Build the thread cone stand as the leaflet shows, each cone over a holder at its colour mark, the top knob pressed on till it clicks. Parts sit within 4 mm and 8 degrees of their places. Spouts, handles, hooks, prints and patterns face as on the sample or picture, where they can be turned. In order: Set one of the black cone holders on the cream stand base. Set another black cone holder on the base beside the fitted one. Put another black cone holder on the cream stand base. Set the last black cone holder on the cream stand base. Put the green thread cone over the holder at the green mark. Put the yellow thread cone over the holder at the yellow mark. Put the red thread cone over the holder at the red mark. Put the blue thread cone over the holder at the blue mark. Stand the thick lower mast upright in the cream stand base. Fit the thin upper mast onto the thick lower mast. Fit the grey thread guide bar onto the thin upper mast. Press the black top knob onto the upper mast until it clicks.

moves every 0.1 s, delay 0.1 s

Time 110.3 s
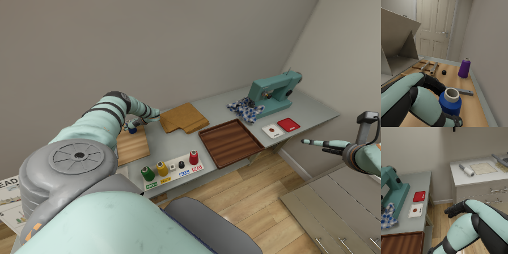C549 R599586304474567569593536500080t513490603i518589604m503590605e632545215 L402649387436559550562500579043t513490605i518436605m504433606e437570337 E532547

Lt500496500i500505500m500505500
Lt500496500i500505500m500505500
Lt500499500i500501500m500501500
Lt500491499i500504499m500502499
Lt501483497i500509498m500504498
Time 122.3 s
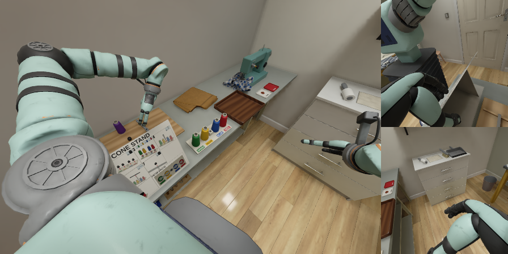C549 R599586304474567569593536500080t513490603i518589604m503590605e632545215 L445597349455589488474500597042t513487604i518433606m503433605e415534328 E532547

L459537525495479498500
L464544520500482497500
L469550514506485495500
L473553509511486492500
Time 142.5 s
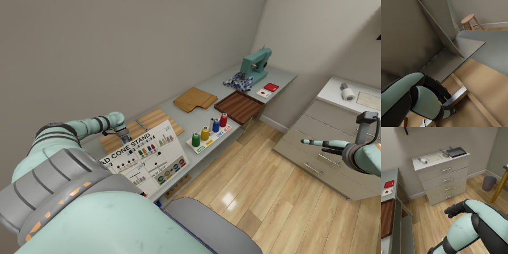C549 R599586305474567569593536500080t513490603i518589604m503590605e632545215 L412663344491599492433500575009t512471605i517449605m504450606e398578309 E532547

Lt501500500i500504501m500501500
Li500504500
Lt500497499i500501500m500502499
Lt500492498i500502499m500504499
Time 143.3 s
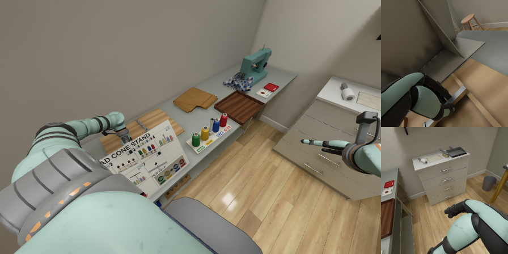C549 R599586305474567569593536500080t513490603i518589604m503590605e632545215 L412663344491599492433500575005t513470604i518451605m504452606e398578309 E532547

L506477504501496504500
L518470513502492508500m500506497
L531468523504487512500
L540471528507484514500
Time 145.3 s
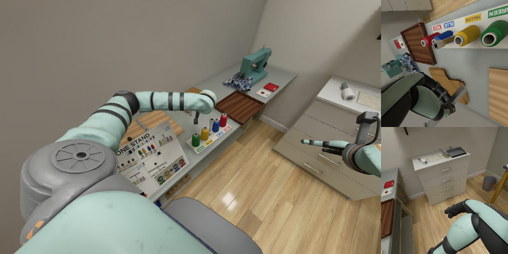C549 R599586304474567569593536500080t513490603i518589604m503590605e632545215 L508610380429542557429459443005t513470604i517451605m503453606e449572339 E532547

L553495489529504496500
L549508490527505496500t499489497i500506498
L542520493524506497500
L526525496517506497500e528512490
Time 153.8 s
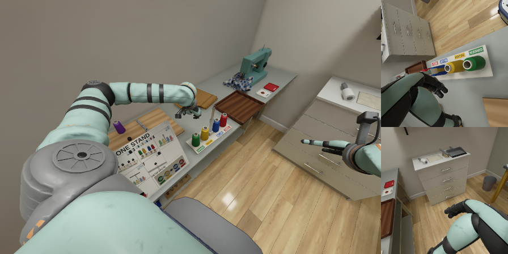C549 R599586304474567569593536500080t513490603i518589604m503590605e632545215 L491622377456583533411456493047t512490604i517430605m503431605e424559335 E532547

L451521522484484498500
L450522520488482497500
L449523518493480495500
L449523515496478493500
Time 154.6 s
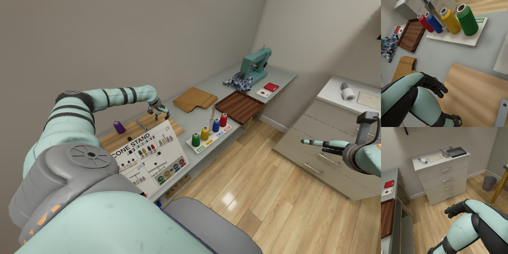C549 R599586304474567569593536500080t513490603i518589604m503590605e632545215 L450643389469595495418471452047t512490604i517430605m503431605e408563324 E532547

L450524499511484487500
L456523496511487488500
L466518496509490491500
L477513496507494494500
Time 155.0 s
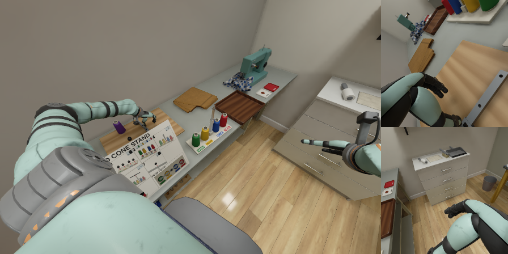C549 R599586305474567569593536500080t513490603i518589604m503590605e632545215 L428655390489599505429496430047t512490604i517430605m503431605e400569314 E532547

L488507497504497497500
hold
hold
hold
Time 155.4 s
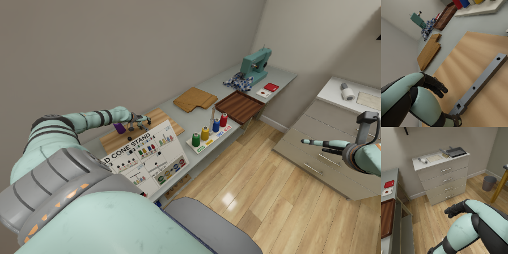C549 R600586305474567569593536500080t513490603i518589604m503590605e632545215 L425657389492599508431500428047t512490604i517430605m503431605e398572311 E532547

hold
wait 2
L501498498
L502497498
L502497498
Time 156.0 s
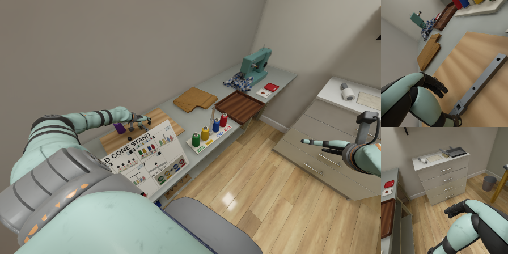C549 R599586305474567569593536500080t513490603i518589604m503590605e632545215 L425657389492599508431500428047t512490604i517431605m503431605e398572311 E532547

hold
hold
L499508499t500498500i500502500m500501500
L499517500t500494500i500505500m500505500
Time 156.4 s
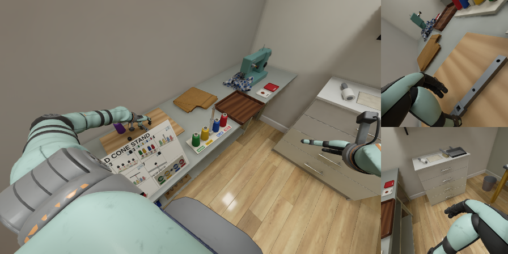C549 R599586305474567569593536500080t513490603i518589604m503590605e632545215 L426657389492599508431500428047t512490604i517431605m503431605e399573311 E532547

L499517501
L499514500500500501500t500495500i500505500m500505500
L500507499t500496500i500505500m500505500
L500501499t500496500i500505500m500505500
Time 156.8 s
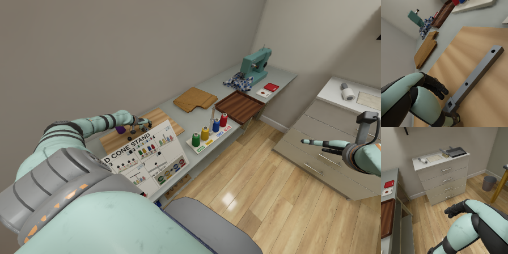C549 R599586305474567569593536500080t513490603i518589604m503590605e632545215 L425665389491599508431500428035t513484604i517437605m503437605e402580311 E532547

Lt500496500i500505500m500504500
Lt500496500i500505500m500505500
Lt500496500i500504500m500504500
Lt500496500i500505500m500504500
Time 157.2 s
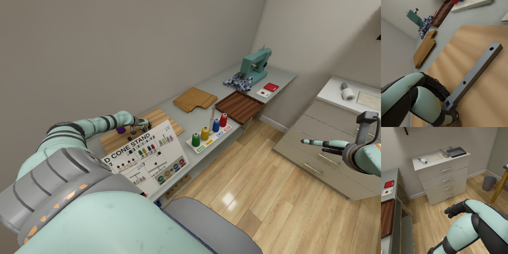C549 R599586305474567569593536500080t513490603i518589604m503590605e632545215 L425665390491599508431500428024t513480605i517443605m503443605e402580312 E532547

Lt500496500i500505500m500505500
Lt500495500i500505500
Li500505500m500505500
Lt500499500i500501500m501500500
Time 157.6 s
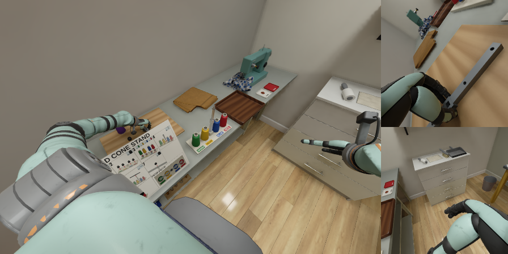C549 R599586305474567569593536500080t513490603i518589604m503590605e632545215 L425665390491599508431500428017t513477605i517447606m503447606e402580311 E532547

Lt501493498i500504498m500502499
Lt501486496i500508497m500503498
Lt502483494i500510496m500505497
Lm500505498
L501496499t501484495i500511497m501506498
L503487499500501500500
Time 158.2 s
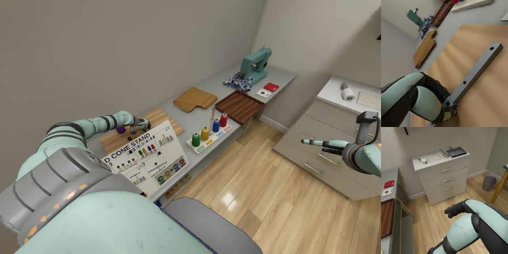C549 R599586305474567569593536500080t513490603i518589604m503590605e632545215 L425665390491599508431500428015t513475604i518447605m503447605e402580311 E532547

L507476500500502499500e494481503
L519468503499506497500e498480508
L531464506498510496500
L540463508498512496500
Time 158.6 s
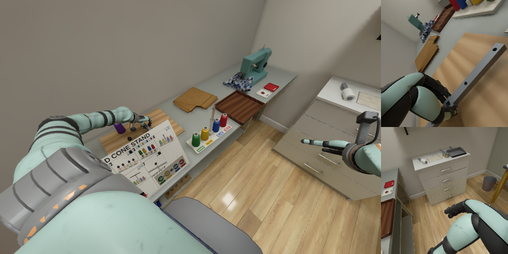C549 R600586305474567569593536500080t513490603i518589604m503590605e632545215 L433653392495600507424501434015t513475604i519448605m504447605e401572314 E532547

L545463508498514496500
L547464508499515496500
L547465507499516496500
L548465505500517497500
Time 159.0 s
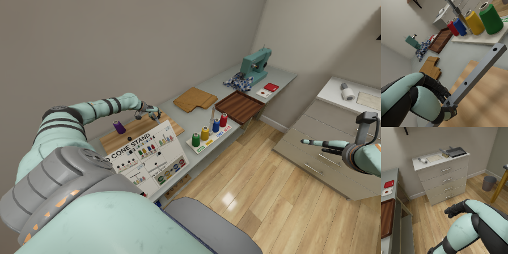C549 R599586305474567569593536500080t513490603i518589604m503590605e632545215 L451640395501600506413504450015t513475604i519448605m504447605e406569321 E532547

L548464503501518498500
L549464501501520499500
L549465498501521500500
L549466495502522500500t503484495e529493521
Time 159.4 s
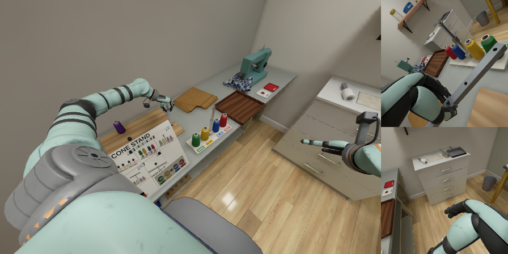C549 R599586304474567569593536500080t513490603i518589604m503590605e632545215 L472625397505600506403506477015t513475604i519448605m504447605e416568329 E532547

L548465493502524501500
L548466490502525502500
L549467486503526502500
L549469483503527502500
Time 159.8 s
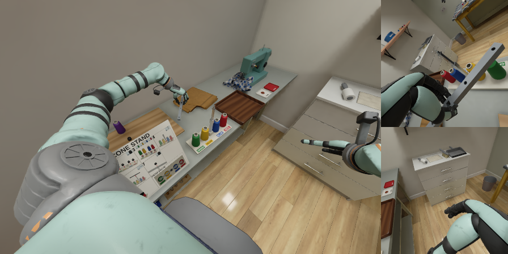C549 R599586304474567569593536500080t513490603i518589604m503590605e632545215 L493611393505600507401504514015t514475604i519448605m504447605e430564337 E532547

L549471481502528502500
L550474478502529502500
L550478477502528502500
L548487477502526501500
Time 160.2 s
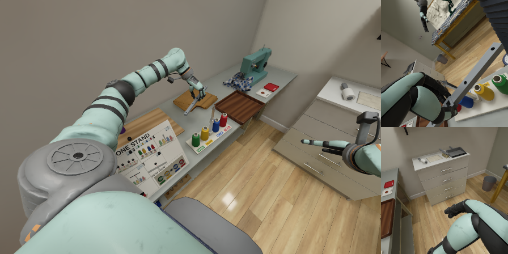C549 R599586304474567569593536500080t513490603i518589604m503590605e632545215 L518598384505599509419499559015t514475604i519448605m504447605e451560342 E532547

L543496479502522501500
L528507485502516501500
L513514492501510500500
L503510496
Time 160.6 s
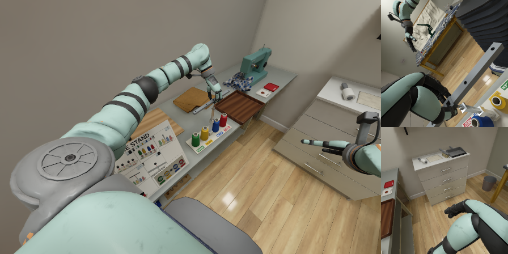C549 R599586304474567569593536500080t513490603i518589604m503590605e631545215 L531601378507599510437497578015t514475604i519448605m504447605e466561342 E532547

hold
hold
hold
hold
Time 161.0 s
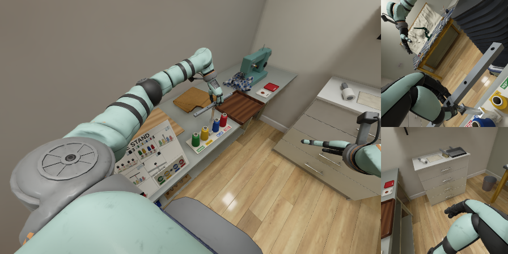C549 R599586304474567569593536500080t513490603i518589604m503590605e632545215 L532602378507599509438497578015t514475604i519448605m504447605e466561341 E532547

hold
L499499499
hold
hold
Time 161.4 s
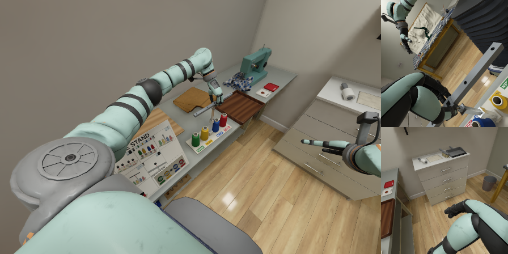C549 R599586304474567569593536500080t513490603i518589604m503590605e632545215 L531602378507599509437497578015t514475604i519448605m504447605e466561341 E532547

hold
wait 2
L498498499
hold
hold
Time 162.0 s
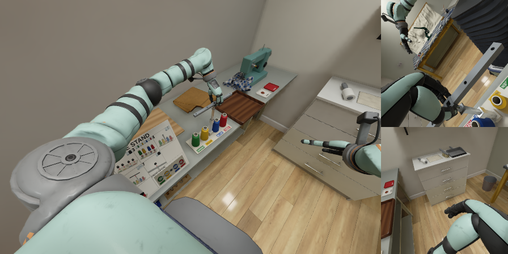C549 R599586304474567569593536500080t513490603i518589604m503590605e632545215 L531602378507599510437497578015t514475604i519448605m504447605e466561341 E532547

hold
L499499500499501500500
L500500502497501499500
L500501502496500499500
L499501500
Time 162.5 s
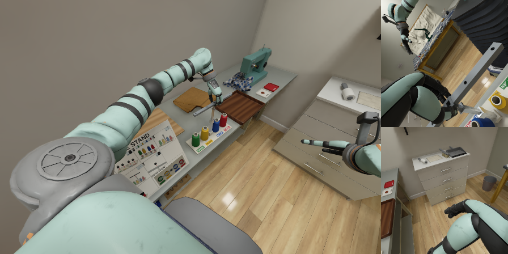C549 R599586304474567569593536500080t513490603i518589604m503590605e632545215 L531603379508599506438500579015t514475604i519448605m504447605e470561341 E532547

L499501499
L499501498
L499502498
L499502498
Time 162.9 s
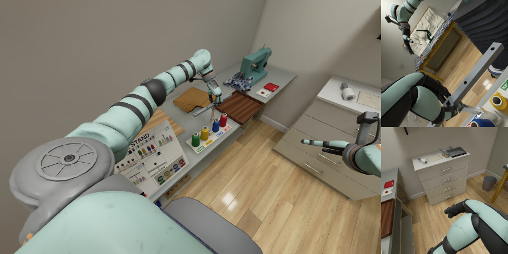C549 R599586304474567569593536500080t513490603i518589604m503590605e632545215 L531604379508600505438501578015t514475604i519448605m504447605e470562341 E532547

L499502498
L499502499
L499502499
L499501498
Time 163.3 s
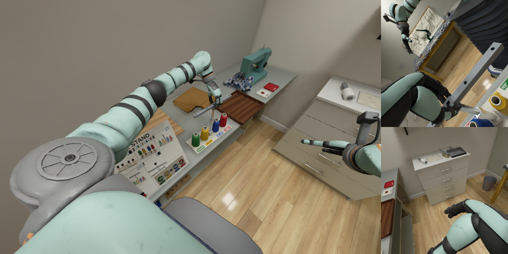C549 R599586304474567569593536500080t513490603i518589604m503590605e632545215 L531606379508600505438501578015t514475604i519448605m504447605e470562341 E532547

L499500498
L499500499
L499501499
L499501499
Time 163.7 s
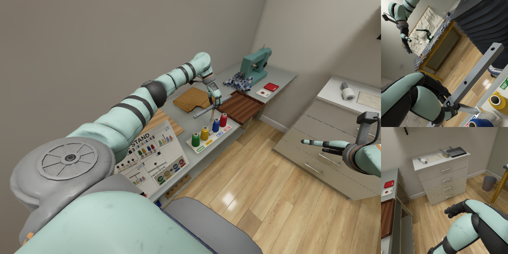C549 R599586304474567569593536500080t513490603i518589604m503590605e632545215 L531607379508600505438501578015t514475604i519448605m504447605e470563340 E532547

hold
L499499498
Li498511496
hold
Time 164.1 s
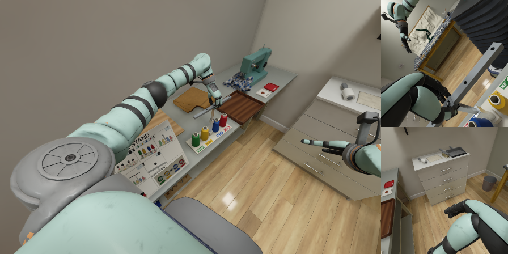C549 R599586304474567569593536500080t513490603i518589604m503590605e632545215 L531607379508600505438501578015t514475604i519448605m504447605e470563340 E532547

hold
hold
L498500498500500499500
L498502498500500498500
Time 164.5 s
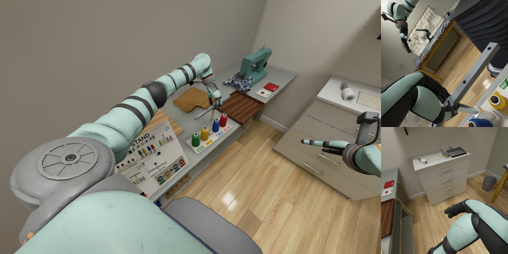C549 R599586304474567569593536500080t513490603i518589604m503590605e632545215 L531607379508600505438501578015t514475604i517448605m504448605e470563340 E532547

L498503498500500498500
L498502498500500498500
L498500498
hold
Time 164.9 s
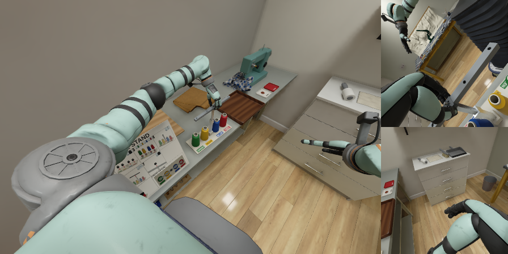C549 R599586304474567569593536500080t513490603i518589604m503590605e632545215 L531609379511599505438503578015t514475604i517448605m504448605e468565340 E532547

Lt500484495m500504499
hold
Lt500488497i500509497m500503499
Lt501496499i500503499m500501499
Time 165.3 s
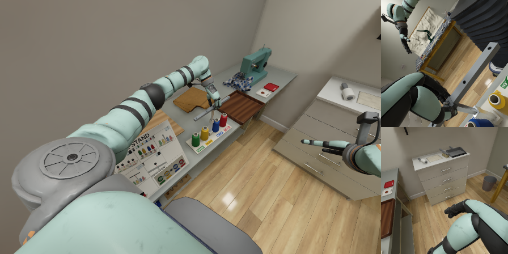C549 R599586304474567569593536500080t513490603i518589604m503590605e632545215 L531609379511599505438503578015t513475604i517448605m504447605e468565340 E532547

L499497498t501501500i500499500m500500499
Lt501501500i500498500m500499500
L499495498t500502500i500498500m500498500
L499485498501499500500t500502500i500498500m500497500
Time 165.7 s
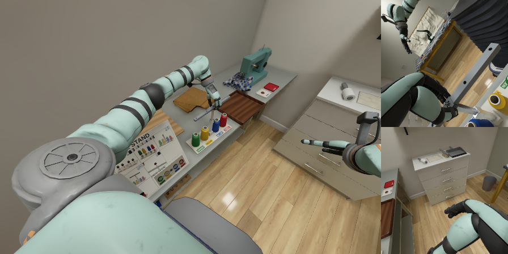C549 R599586304474567569593536500080t513490603i518589604m503590605e632545215 L531608378511599505438503578019t514478605i517446605m504446605e468565340 E532547

L496474499501496500500t500505500i500494500m500494500e490486504
L484466502502489502500t499510500i500489500m500489500
L470464505504481503500t499514500i500485500m500485500
L456474508505475503500i501488500
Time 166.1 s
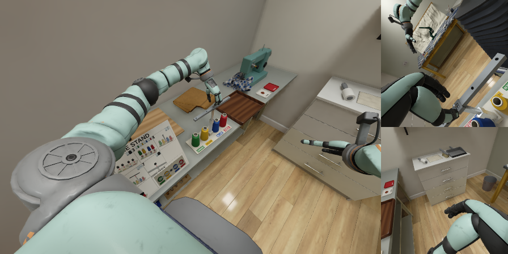C549 R599587304474567569593536500080t513490603i518589604m503590605e631545215 L526598380508599509429499570033t513484605i517438606m504439605e454559342 E532547

L447488511505472503500
L444502513504471503500
L446512513503470503500
L450519512502470503500
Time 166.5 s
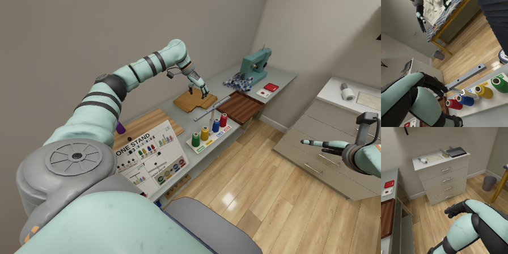C549 R599586304474567569593536500080t513490603i518589604m503590605e632545215 L504595385497598518406491534051t513493605i518429606m504429605e429556337 E532547

L452524510502471503500
L454529508502471503500
L454532506501471503500
L455534504501470502500
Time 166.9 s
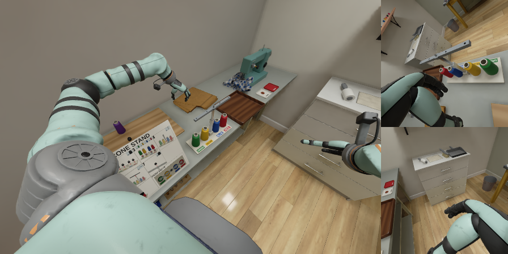C549 R599587304474567569593536500080t513490603i518589604m503590605e632545215 L479609390483597515402486483051t513493605i518429606m504429605e414555329 E532547

L456536503501470502500
L456538500501471501500
L456539498502471500500
L455538495502470499500
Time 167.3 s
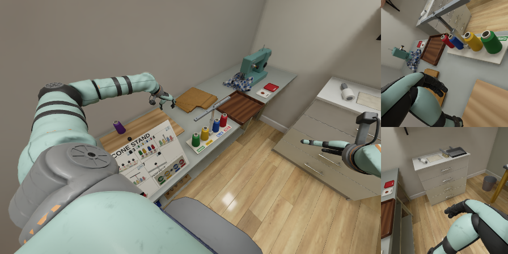C549 R599587304474567569593536500080t513490603i518589604m503590605e632545215 L460626391477597507420485442051t513493605i518429606m504429605e406555323 E532547

L454536492502470498500
L453535489502471496500
L452532487502471494500
L451529485502471491500
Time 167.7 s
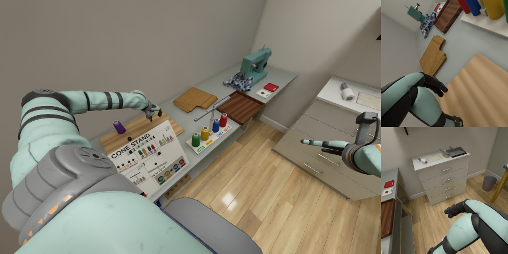C549 R599587305474567569593536500080t513490603i518589604m503590605e632545215 L439642387482598500453491412051t513493605i518429606m504429605e399557317 E532547

L449525483503472490500
L448521480503473489500
L447517478503473487500
L448512478502475486500
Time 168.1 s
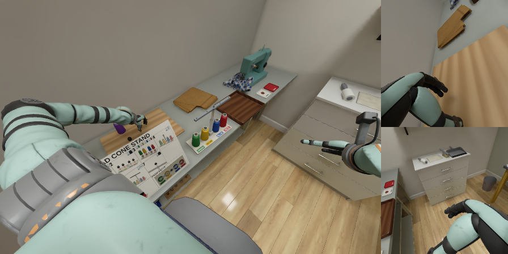C549 R599587305474567569593536500080t513490603i518589604m503590605e632545215 L420652380497600499487498401051t513493605i518429606m504429605e392558307 E532547

L451509478502478487500
L461505482502483490500
L472502486501489493500
L486500492500495497500
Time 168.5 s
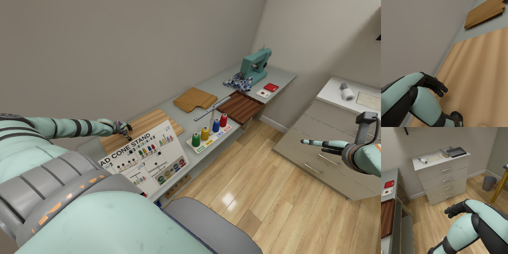C549 R600586305474567569593536500080t513490603i518589604m503590605e633545216 L400656372516599503517500402051t513493605i518429606m504429605e386560297 E532547

L496499497500498499500
hold
hold
R500498498
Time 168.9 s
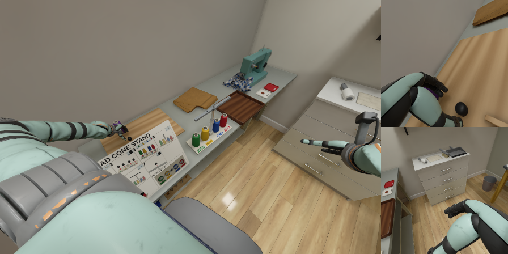C549 R600587305474567569593536500080t513490603i518589604m503590605e632545215 L399656371517598503519500402051t513493605i518429606m504429605e386560296 E532547

hold
hold
hold
hold
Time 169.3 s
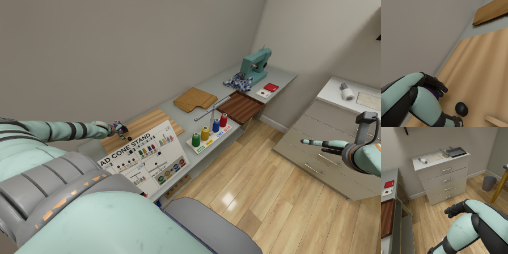C549 R600587305474567569593536500080t513490603i518589604m503590605e632545216 L399656371517598503519500402051t513493605i518429606m504429605e386560296 E532547

hold
L501497499
L502498499
L501498499
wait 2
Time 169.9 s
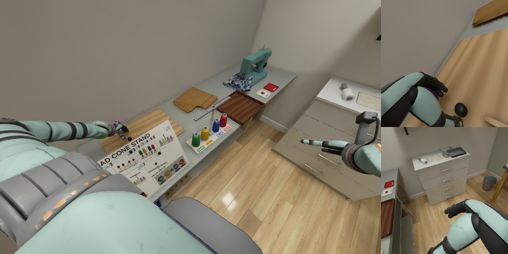C549 R600586305474567569593536500080t513490603i518589604m503590605e632545216 L399656371517598503519500402051t513493605i518429606m504429605e386560297 E532547

L502508499t500497500i500502500m500503500
L504517499t500495500i500504500m500505500
L504519499t500495500i500504500
L503515499t500495500i500505500m500505500
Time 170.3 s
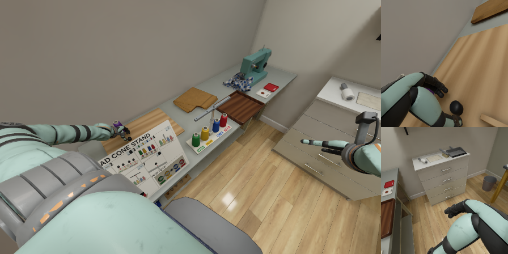C549 R600587305474567569593536500080t513490603i518589604m503590605e632545216 L400662371517598503519500402044t513489605i518432606m504433605e387567297 E532547

L502508498t500496500i500505500m500505500
Lt500496500i500505500m500505500
Lt500496500i500506500m500504500
Lt500496500i500506500m500504500
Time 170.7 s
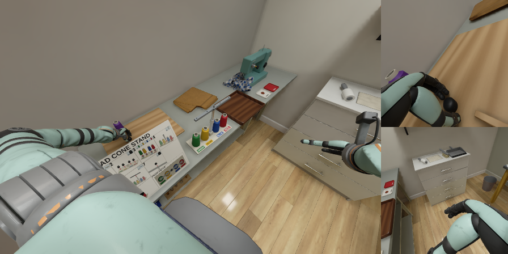C549 R600586305474567569593536500080t513490603i518589604m503590605e632545215 L401665371517598503519500402034t513485605i518438606m504438605e388569296 E532547

Lt500496500i500506500m500504500
Lt500495500i500506500m500504500
Lt500495500i500506500m500504500
Lt500495500i500506500m500504500
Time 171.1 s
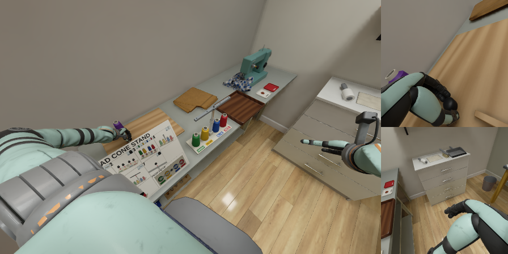C549 R600587305474567569593536500080t513490603i518589604m503590605e632545216 L401665371517598503519500402024t513480605i518445606m504443605e388569296 E532547

Lt500495500i500506500m500504500
Lt500500499i500501499m499504500
Lm499504500
Li500500499m500505500
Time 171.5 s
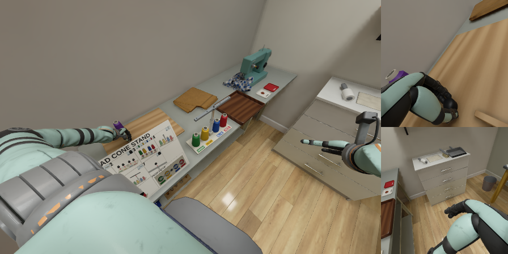C549 R600586305474567569593536500080t513490603i518589604m503590605e632545216 L401665371517598503519500402020t513480604i518447605m503448605e388569296 E532547

Lt500499500m500505500
Lt500497500i500501500m500501500
Lt500488497i499506498m500502498
Lt501480494i499511496m500504497
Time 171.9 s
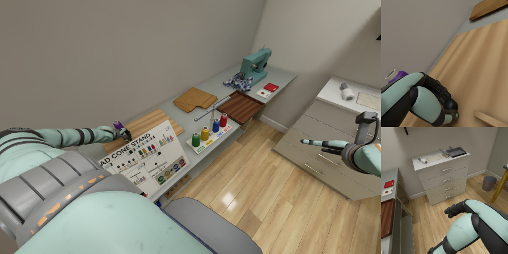C549 R600586305474567569593536500080t513490603i518589604m503590605e632545215 L401665371517598503519500402019t513479604i518447605m503449605e388569296 E532547

L500498499t501479494i499512496m501506497
L499498499t501488497i500508498m501505498
hold
Lm500505498
